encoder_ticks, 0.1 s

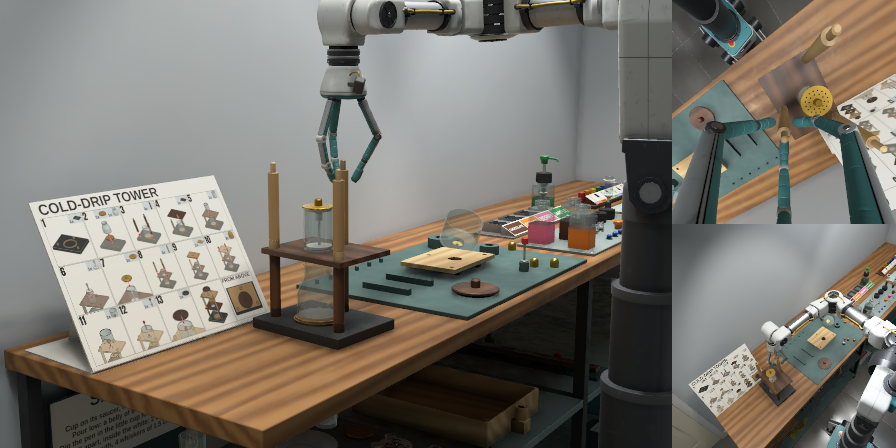R joints 87 27 -90 103 87 -89 61, 560 -24 280, 0 1 -100, 96 27 1, 30, tips 0 -21 199, 19 11 199, -19 11 199. Torso joints 529. Base. Camera -185 1524 518, 43 -88 -19, -90 -44 0
3037,2352,1023,3226,3034,1036,2747,30,0,-21,199,19,11,199,-19,11,199,529,0,0,2048

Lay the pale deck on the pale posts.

3039,2353,1024,3227,3036,1034,2747,33,0,-23,199,19,12,199,-19,11,199,529,0,0,2048
